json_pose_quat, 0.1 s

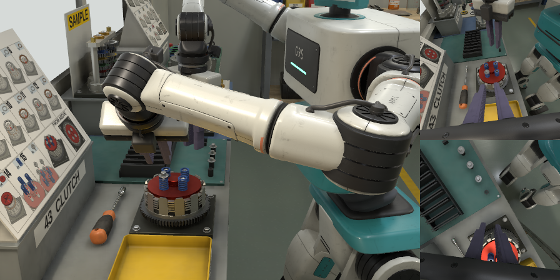R 361 -74 125, 0 0 -100, -62 78 0, 22. L 451 157 196, -15 -69 -71, -98 20 0, 20. Base. Camera 484 970 549, -14 -92 -37, -99 15 0
{"right": {"position": [0.361, -0.074, 0.125], "rotation": [0.003, -0.330, 0.944, 0.002], "gripper": 0.022}, "left": {"position": [0.451, 0.157, 0.196], "rotation": [0.297, 0.584, -0.717, 0.240], "gripper": 0.020}, "base": [0.000, 0.000, 0.000]}

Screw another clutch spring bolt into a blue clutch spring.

{"right": {"position": [0.345, -0.104, 0.116], "rotation": [0.000, -0.543, 0.840, 0.001]}}
